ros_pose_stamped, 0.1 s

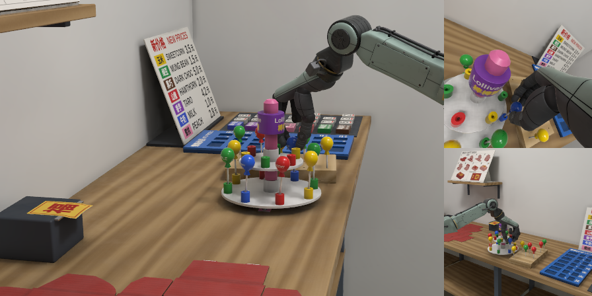R 622 -184 960, 2 0 -100, 87 -49 2, 20, tips 19 36 148, 31 75 150, 9 76 150, -13 51 68. Base. Camera 317 1330 1324, 28 -93 -24, -96 -29 -2
pose: {position: {x: 0.6222, y: -0.1839, z: 0.9603}, orientation: {x: 0.864, y: 0.503, z: 0.007, w: 0.007}}
gripper: {position: 0.0204}
thumb: {thumb_x: 0.0192, thumb_y: 0.0364, thumb_z: 0.1484}
index: {index_x: 0.0309, index_y: 0.0754, index_z: 0.1495}
middle: {middle_x: 0.0085, middle_y: 0.0764, middle_z: 0.1500}
ring: {ring_x: -0.0134, ring_y: 0.0512, ring_z: 0.0676}
base: {forward: 0.0000, left: 0.0000, turn_left: 0.000}

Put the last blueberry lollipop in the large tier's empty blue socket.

pose: {position: {x: 0.6223, y: -0.1839, z: 0.9597}, orientation: {x: 0.864, y: 0.503, z: 0.008, w: 0.007}}
gripper: {position: 0.0196}
index: {index_x: 0.0309, index_y: 0.0764, index_z: 0.1495}
middle: {middle_x: 0.0085, middle_y: 0.0770, middle_z: 0.1505}
ring: {ring_x: -0.0133, ring_y: 0.0505, ring_z: 0.0680}
